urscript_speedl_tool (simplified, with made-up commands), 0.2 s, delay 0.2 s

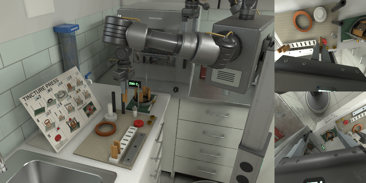R 270 264 1187, 0 100 0, -60 0 -80, 110. L -65 529 1033, 0 100 0, 66 0 75, 8. Base. Camera 1650, 0 46 89, 100 0 0

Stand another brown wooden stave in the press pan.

right: speedl(in_tool([0.000, 0.000, 0.000, 0.00, 0.00, 0.00]), a=5)
right: rq_move(0)
left: speedl(in_tool([0.133, 0.183, -0.015, 0.00, 0.00, 0.38]), a=5)
left: rq_move(255)
set_base([0.000, 0.000, 0.00])
